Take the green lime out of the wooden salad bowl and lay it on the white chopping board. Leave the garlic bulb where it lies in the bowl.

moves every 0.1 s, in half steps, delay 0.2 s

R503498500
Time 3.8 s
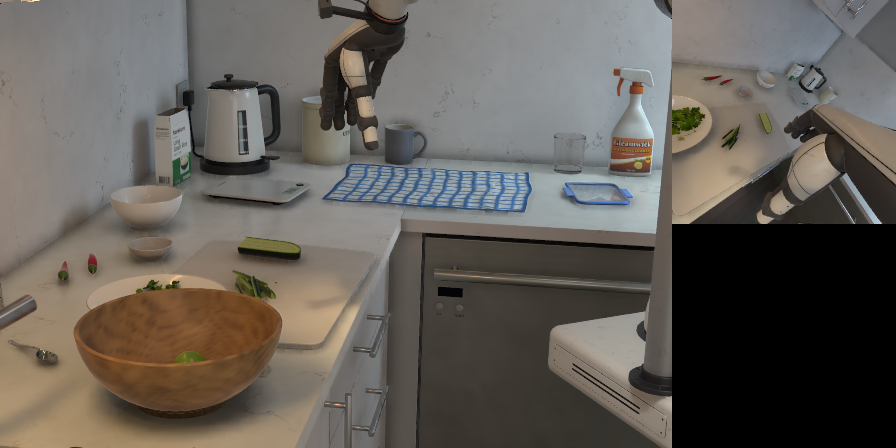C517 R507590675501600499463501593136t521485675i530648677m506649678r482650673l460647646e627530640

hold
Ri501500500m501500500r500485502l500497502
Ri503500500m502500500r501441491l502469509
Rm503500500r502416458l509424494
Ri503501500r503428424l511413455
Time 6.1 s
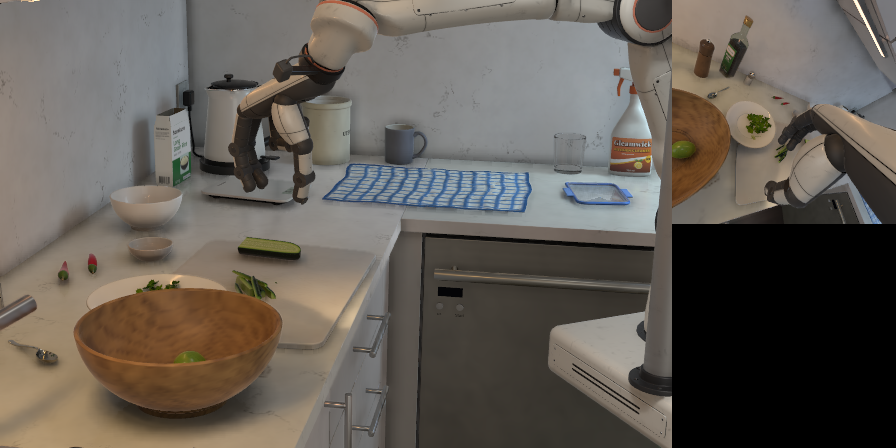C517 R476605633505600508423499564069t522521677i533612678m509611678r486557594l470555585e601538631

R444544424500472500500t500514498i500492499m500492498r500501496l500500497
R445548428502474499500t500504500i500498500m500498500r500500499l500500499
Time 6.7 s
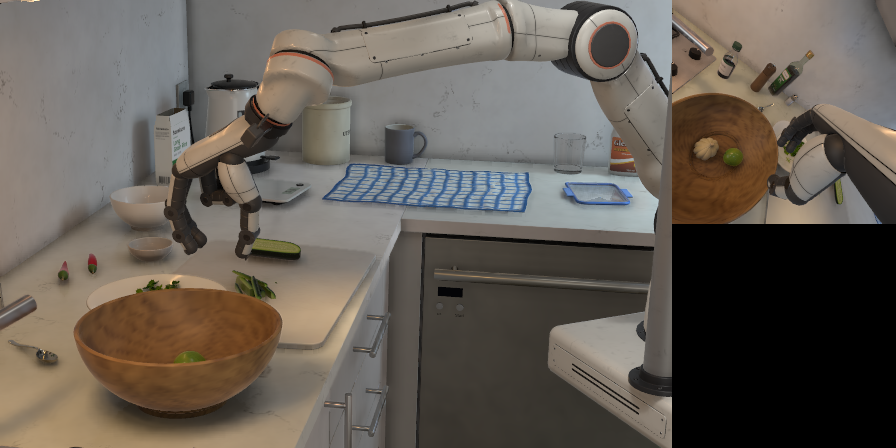C517 R456623607505599515406500534063t522524676i533609678m509609678r486557593l470555585e584550622

R476566473500480500500
R485558486501482502500
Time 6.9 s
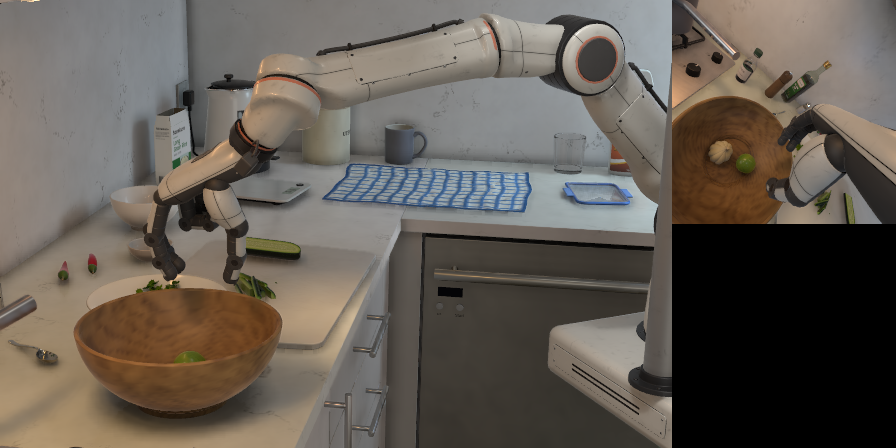C517 R452630602504599516403500525065t522523676i533610678m509609678r486557594l470555585e580554620

R493546495501486502500
R497532503498492501500
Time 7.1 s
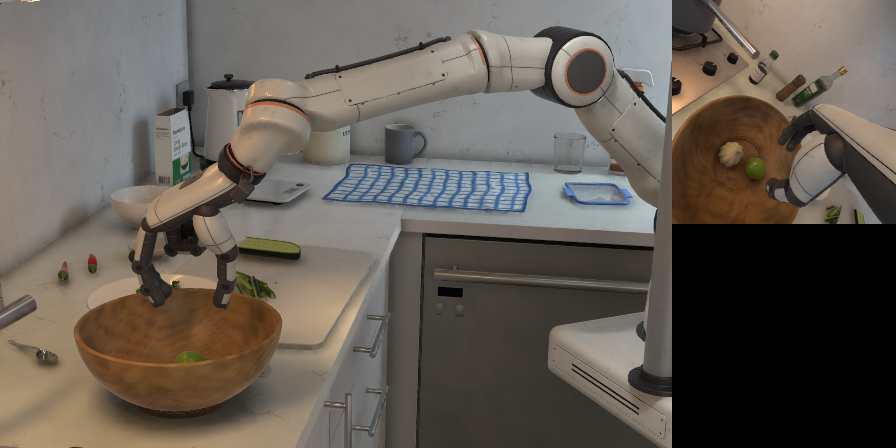C517 R450636600504598517402501520065t522523676i533610678m509609678r486557594l470555585e579557619

R501518504498496501500
R501506504498498501500
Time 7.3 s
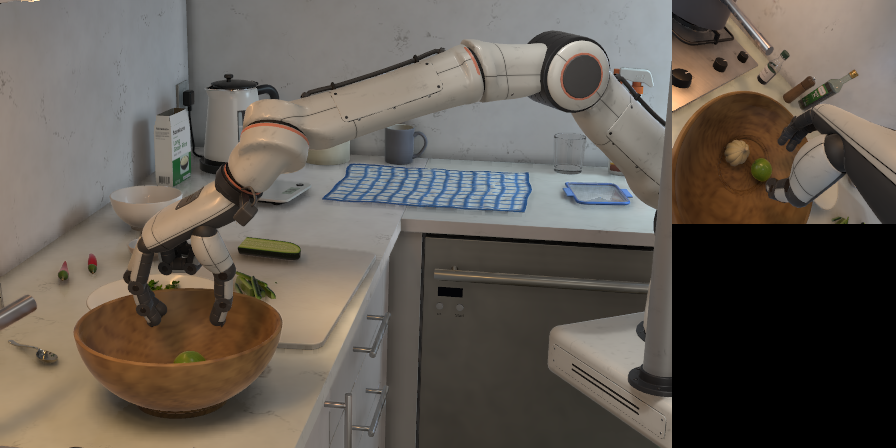C517 R449640600503598518401500516065t522523676i533610678m509609678r486557594l470555585e578557619

R501498502
hold
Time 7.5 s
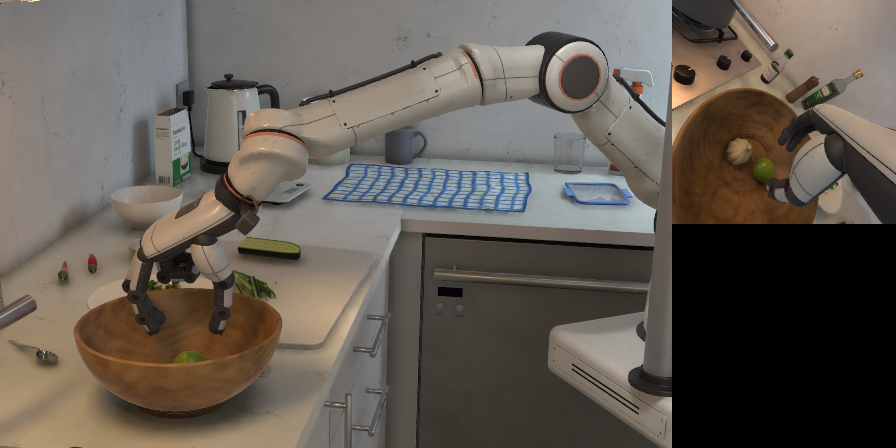C517 R449642600503598517401500514065t522523676i533610678m509609678r486557594l470555585e578557619

hold
hold
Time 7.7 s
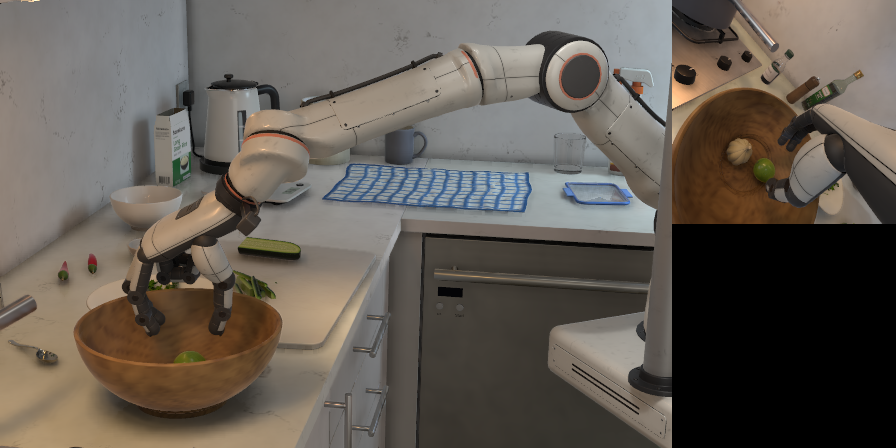C517 R449642600502598517401500514065t522523676i533610678m509609678r486557594l470555585e578557620

R503498503
R504496505
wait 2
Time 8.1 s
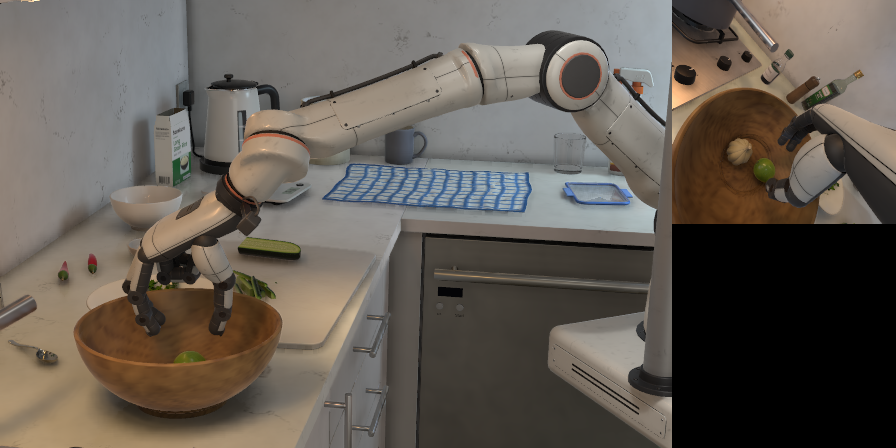C517 R449642601502598517401500514065t522523676i533610678m509609678r486557594l470555585e578557620

hold
R504516502500498500500
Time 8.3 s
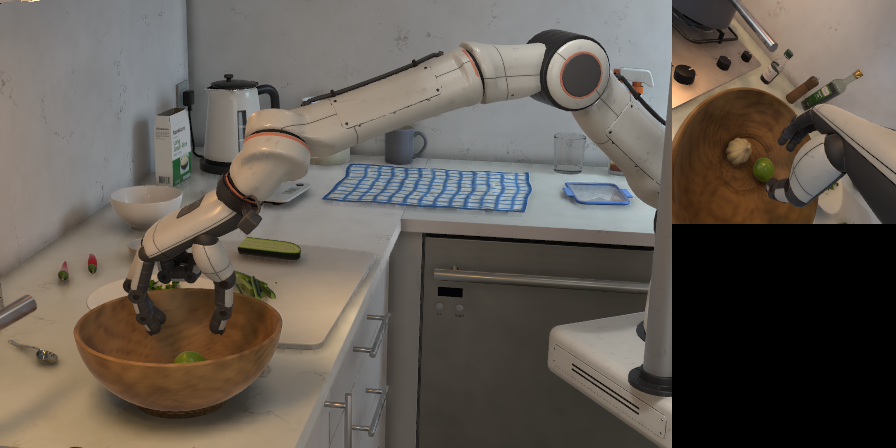C517 R449642601502599517401500514065t522523676i533610678m509609678r486557594l470555585e578556620

R505536503500496500500
R504552507500496500500
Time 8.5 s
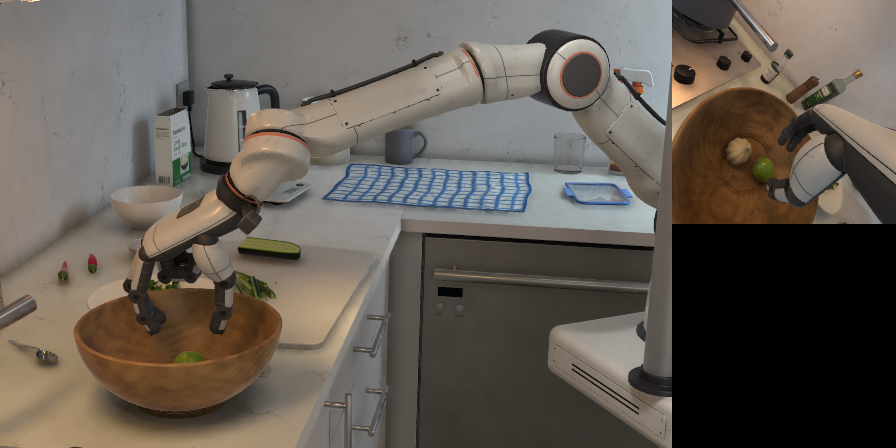C517 R449643601502598517401500514065t522523676i533610678m509609678r486557594l470555585e578556620

R502552509500496500500t500503500i500498500m500498500
R502546509t500505500i500495500m500495500
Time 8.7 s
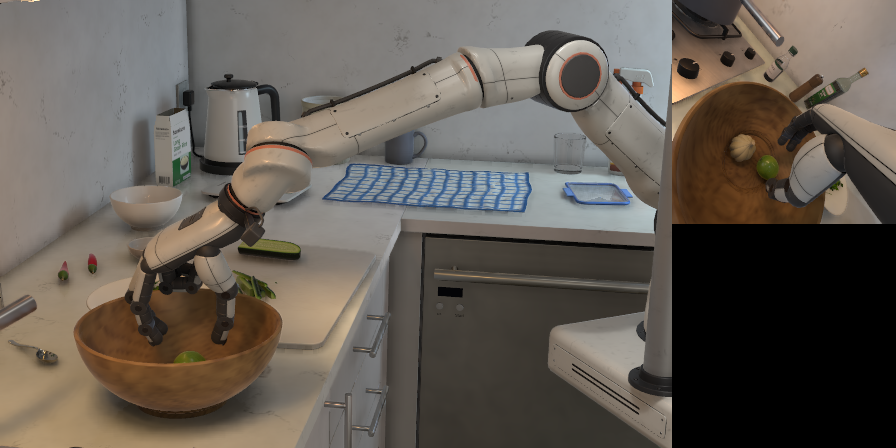C517 R450648601502598517401500512065t522523676i533610678m509609678r486557594l470555585e578557620

R504534507t500505500
R504522505t500504500i500495500m500495500
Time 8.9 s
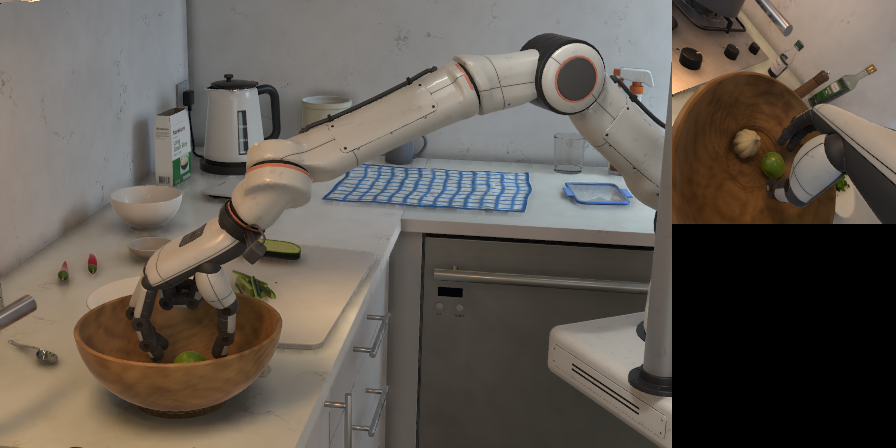C517 R450654602503598517401501511061t522525676i533608678m509607678r486557594l470555585e576558620

R503514503t500504500i500496500m500496500
R503508503i500496500m500496500
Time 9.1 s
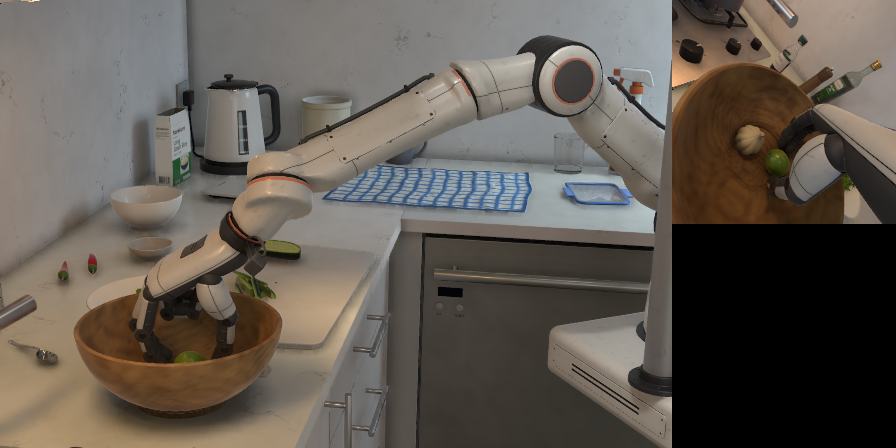C517 R450657603502598517401500511056t522528676i533605678m508604678r486557594l470555585e576559620

Rt500504500i500496500m500496500
Rt500504500i500496500m500496500
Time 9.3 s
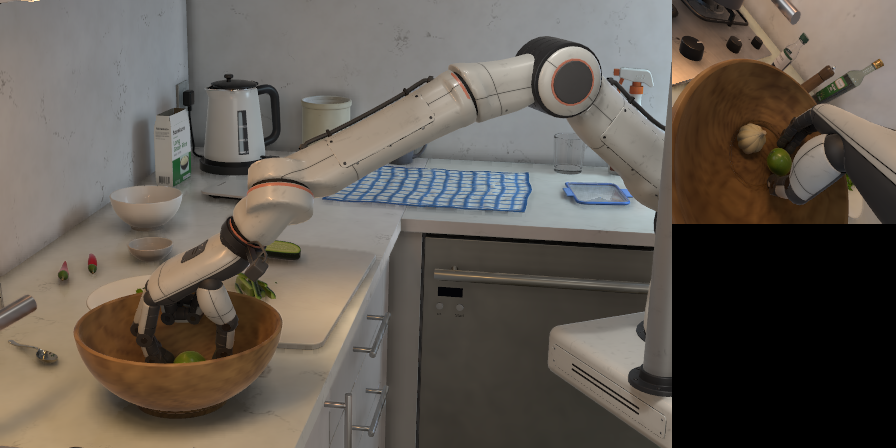C517 R450658603502598517401500511051t522530677i533602678m508602678r486557594l470555585e576559620

Ri500496500m500496500
Rt499504500i500496500m500496500
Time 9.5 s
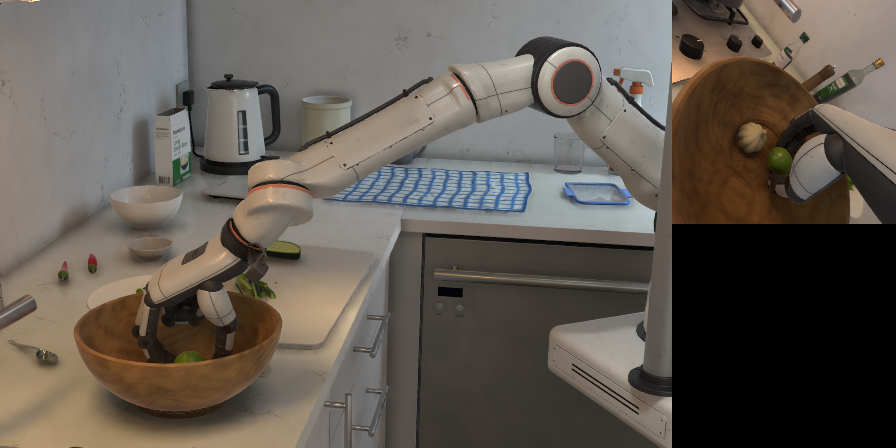C517 R450658603502598517401500511046t522532677i533600678m508599678r486557594l470555585e576559620

Rt499504500i500496500m501496500
Rt500504500i500495500m501496500
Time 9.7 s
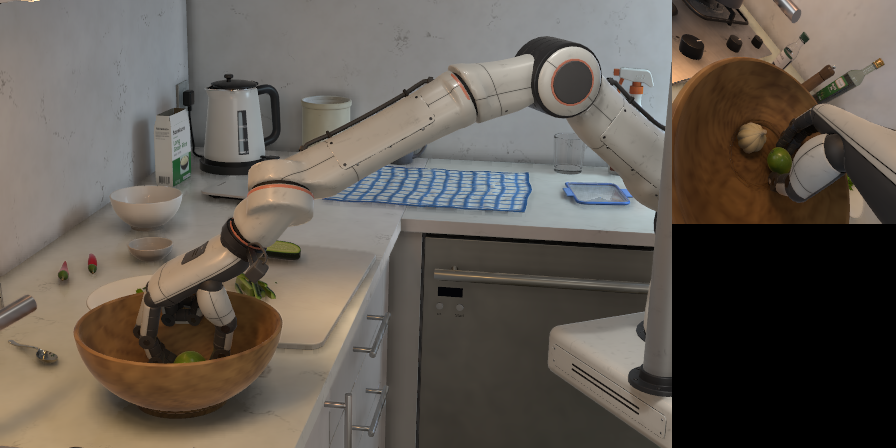C517 R450658603502598517401500511041t521534677i533597678m508596678r486557594l470555585e576559620

Rt500501500i500499500m501500500
Rt501505499i500499499m500499499r500500498l500500498
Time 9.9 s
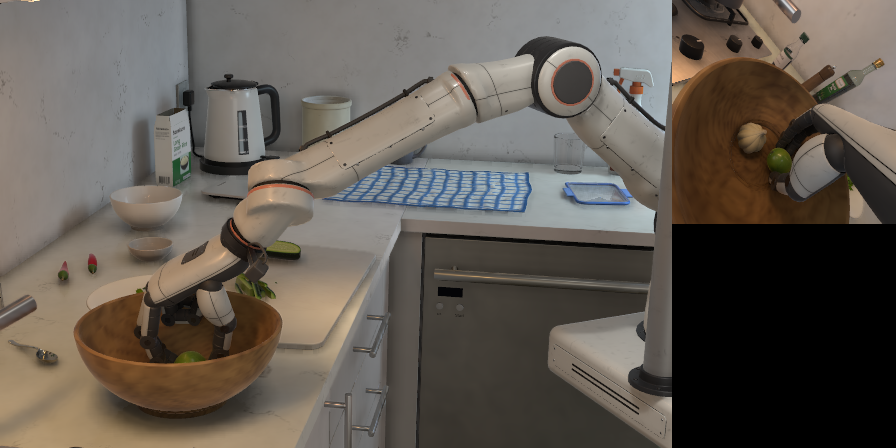C517 R450658603502598517401500511040t521535677i534596678m509595678r486557594l470555585e576559620

Rt501507498i500499499m499498499r500500496l501500496
R501496502t501508498i500496499m499496499r500500496
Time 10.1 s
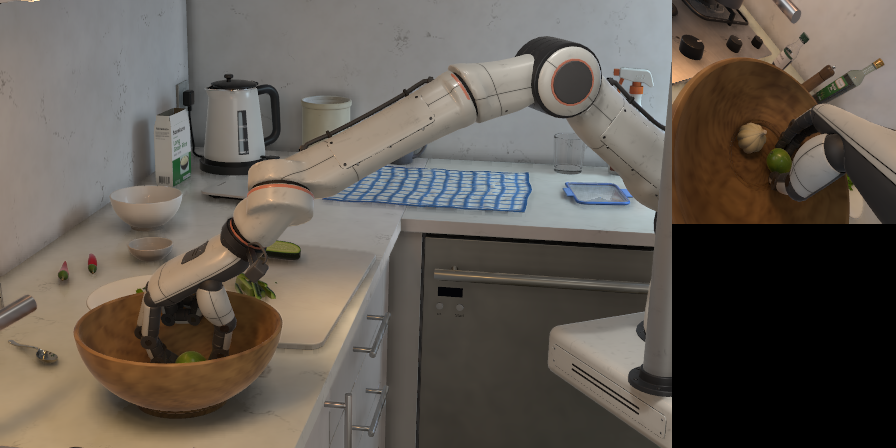C517 R450658603502598517401500511040t521535677i534596678m509596678r486557593l470555585e576559620

R501484502t500506499r500500496l501501496
R501468502r500500496l501501496
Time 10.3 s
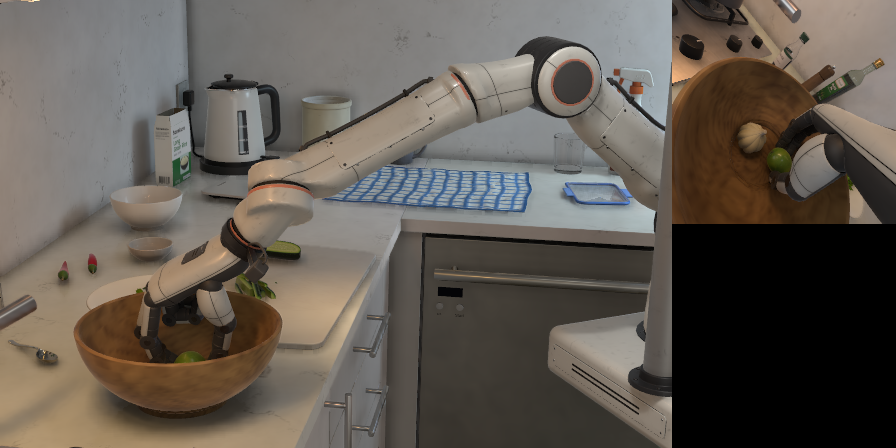C517 R450658603502598517401500511038t522536676i534596678m509595678r486557590l470555581e576559620

R503444503r500501496
R505424506r500501496l500501497
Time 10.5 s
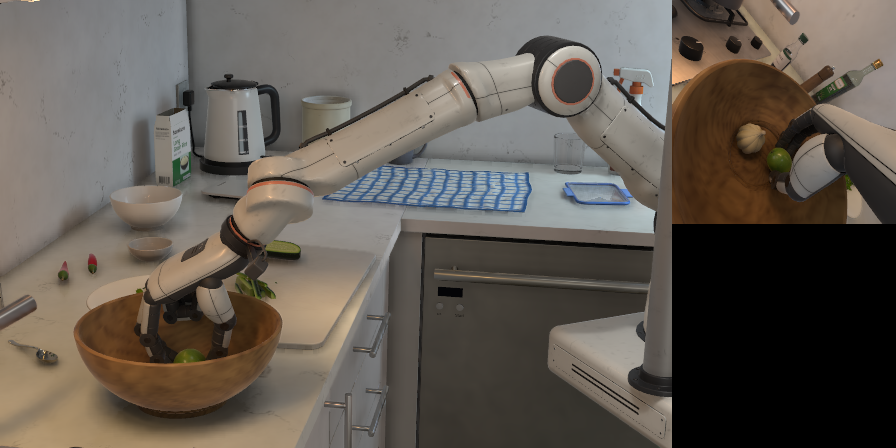C517 R450654603502598517401500511038t522536677i534596678m509595678r486557587l470556579e577558620

R508406512r500501496l500501497
R510400518
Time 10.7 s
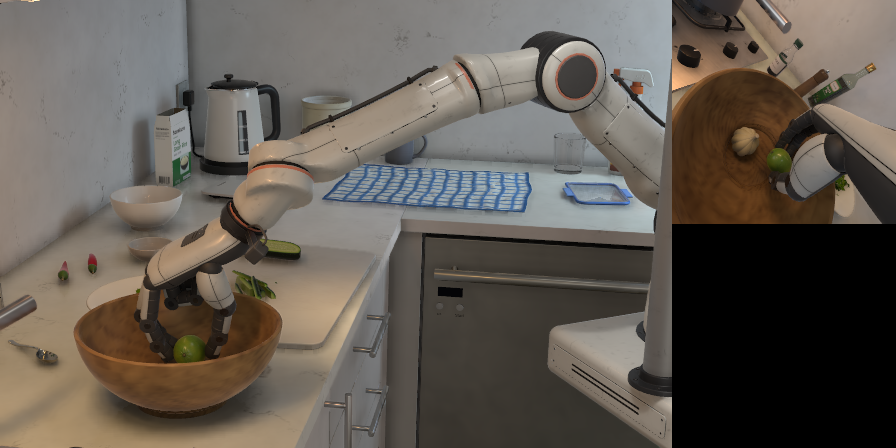C517 R450648603502598517401500511038t522536677i534596678m509595678r486557586l470557578e579556621

R513412521t501507499r499501498l500501498
R513434521
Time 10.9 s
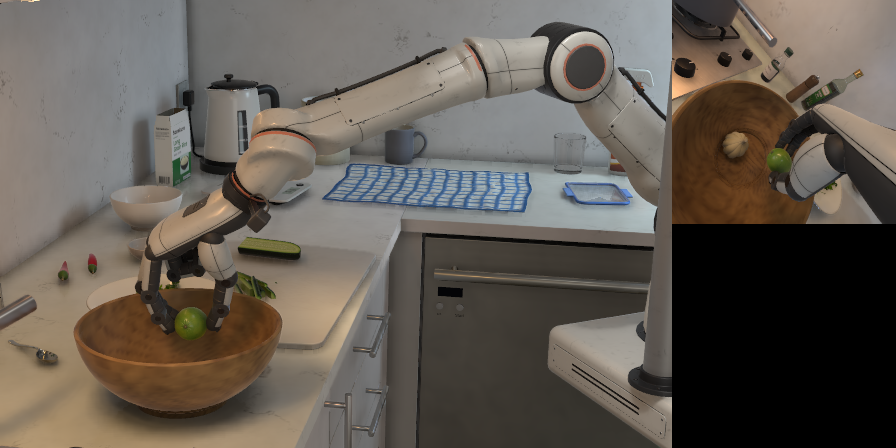C517 R451634606502598517401500511038t522536677i534595678m509595678r486558583l470557575e582553623

R506462513r499502499l500501499
hold
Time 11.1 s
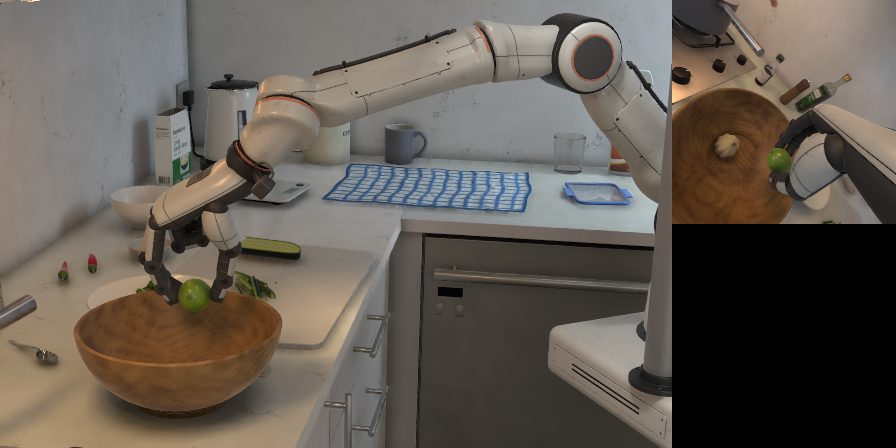C517 R452629607502598517401500511038t522536677i534596678m509595678r486558583l469558575e584550624

hold
hold
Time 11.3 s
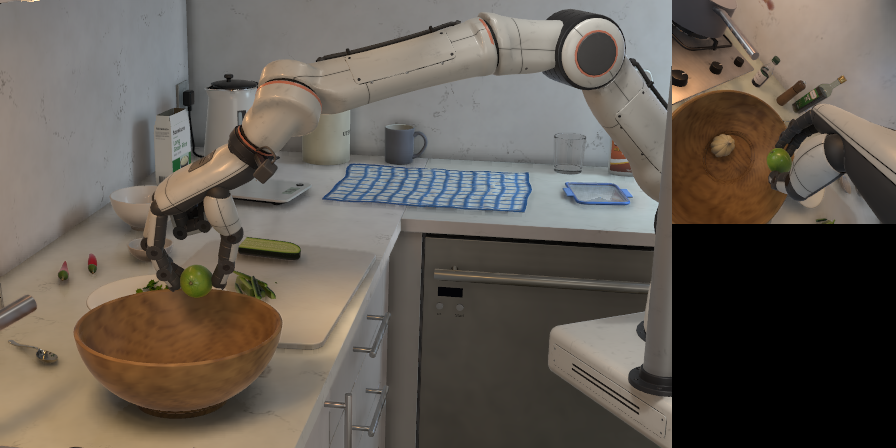C517 R452628608502598517401500511038t522536677i534596678m509595678r486559582l469559575e584550624

R513490524500502500500
R524482546500504500500
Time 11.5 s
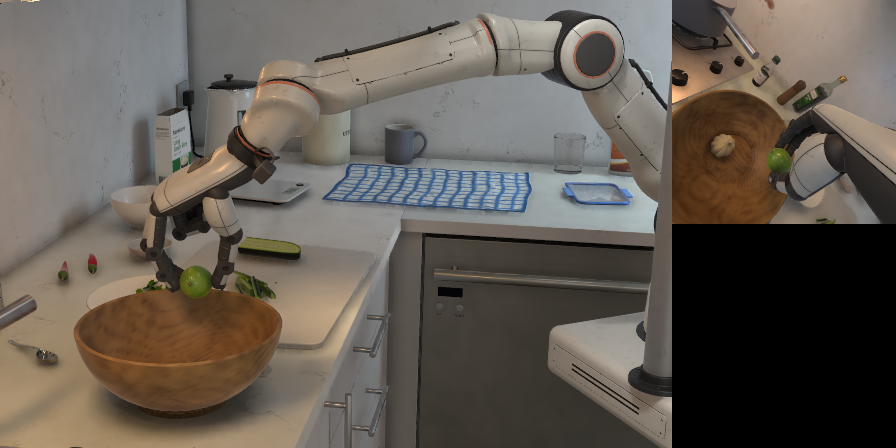C517 R452628608502598517401500511038t522536677i534596678m509595678r485559582l469559574e584550624

R534478569500508500500
R541482581500510500500
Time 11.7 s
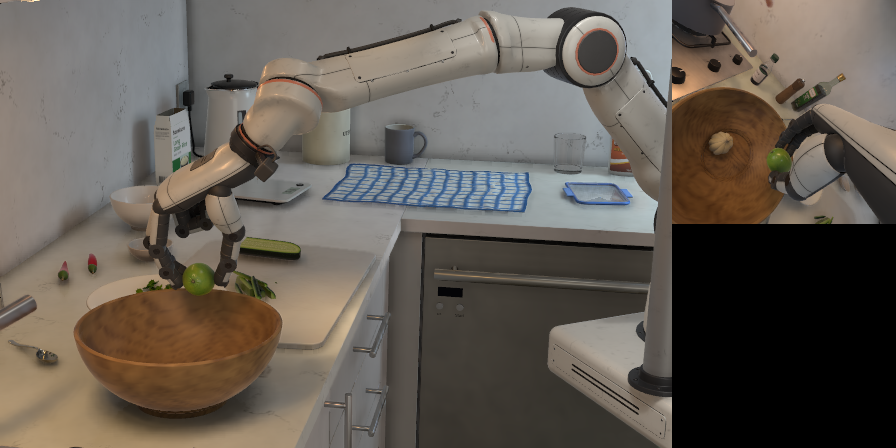C517 R455626612502598517401500512038t522536677i534596678m509595678r485559582l469559574e587548626

R542488588500510500500
R545494591500510500500
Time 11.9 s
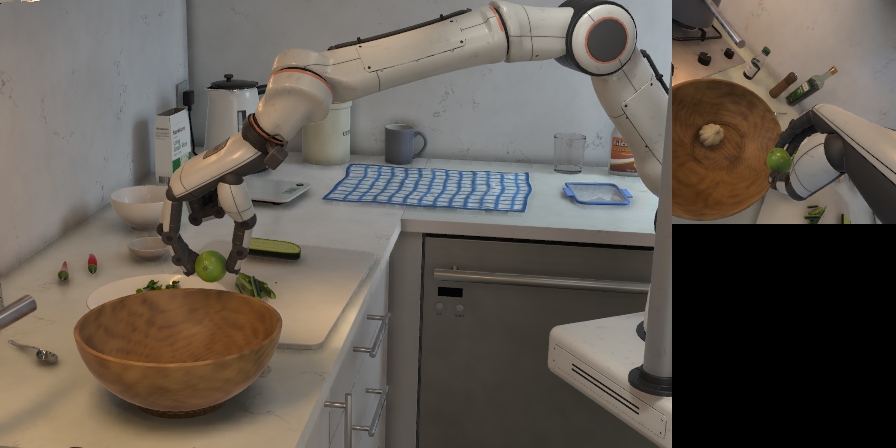C517 R460624624503599517401500517038t522536677i534596678m509595678r485559582l469559574e591544629

R545502591500510500500
R545510591502510499500
